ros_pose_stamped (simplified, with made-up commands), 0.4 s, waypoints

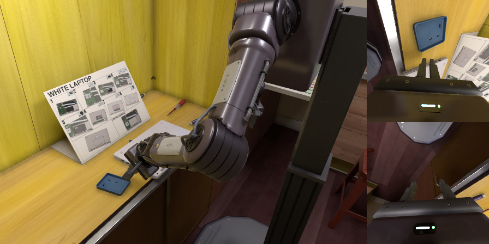R 193 -225 817, 11 -13 -99, 74 67 0, 60. L 409 284 817, 58 -17 -80, 81 -1 59, 8. Base. Camera -107 846 1501, 42 -73 -54, -85 -52 5
right_pose: {position: {x: 0.1929, y: -0.2249, z: 0.8168}, orientation: {x: 0.405, y: 0.910, z: -0.036, w: 0.078}}
right_gripper: {position: 0.0602}
left_pose: {position: {x: 0.4089, y: 0.2844, z: 0.8174}, orientation: {x: 0.693, y: 0.647, z: 0.160, w: 0.274}}
left_gripper: {position: 0.0085}
base: {forward: 0.0000, left: 0.0000, turn_left: 0.000}

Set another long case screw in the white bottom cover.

right_pose: {position: {x: 0.1928, y: -0.2252, z: 0.8166}, orientation: {x: 0.405, y: 0.910, z: -0.036, w: 0.077}}
left_pose: {position: {x: 0.4350, y: 0.3049, z: 0.8140}, orientation: {x: 0.420, y: 0.891, z: 0.028, w: 0.173}}
left_gripper: {position: 0.0093}
base: {forward: 0.0000, left: -0.0001, turn_left: 0.000}
